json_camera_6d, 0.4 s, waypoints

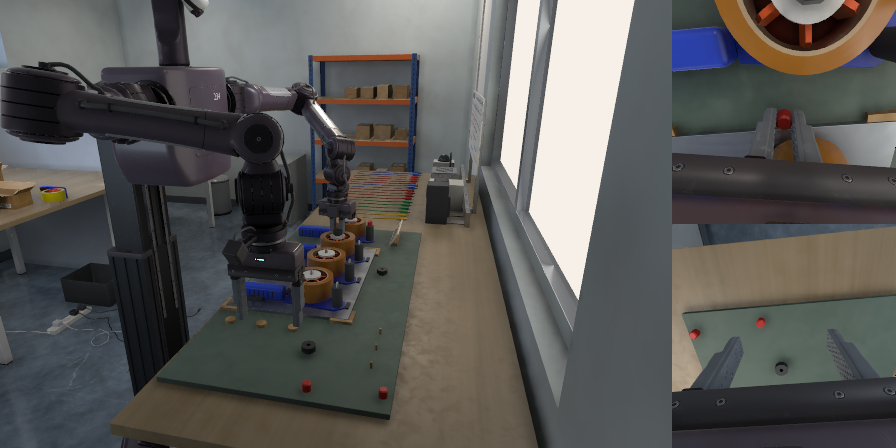R -108 146 725, 1 95 32, -97 -7 22, 84. L 5 41 1445, 1 95 32, 92 12 -38, 15. Base. Camera 551, -1 -95 -32
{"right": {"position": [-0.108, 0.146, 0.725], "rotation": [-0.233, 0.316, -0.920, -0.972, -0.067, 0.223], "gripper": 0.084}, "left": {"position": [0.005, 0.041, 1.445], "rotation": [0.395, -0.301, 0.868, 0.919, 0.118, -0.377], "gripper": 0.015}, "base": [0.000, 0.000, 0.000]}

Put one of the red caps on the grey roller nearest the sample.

{"right": {"position": [-0.108, 0.146, 0.725], "rotation": [-0.233, 0.317, -0.919, -0.972, -0.067, 0.223], "gripper": 0.084}, "left": {"position": [0.010, -0.029, 1.405], "rotation": [0.395, -0.301, 0.868, 0.919, 0.120, -0.376], "gripper": 0.000}, "base": [0.000, 0.000, 0.000]}
